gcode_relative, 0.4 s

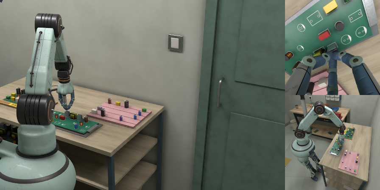R 434 237 74, 0 0 -100, 87 50 0, 0, tips 0 -6 147, 6 4 147, -5 4 147. Base. Camera -924 -955 918, 81 43 -40, 47 -88 1

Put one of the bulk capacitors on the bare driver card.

G91 G1 X1.8 Y-1.0 Z6.3 A0.0 B0.0 C0.5 S0.0
M100 (thumb) 0.0 -2.1 0.2
M100 (index) 2.2 1.1 0.2
M100 (middle) -2.0 1.5 1.3
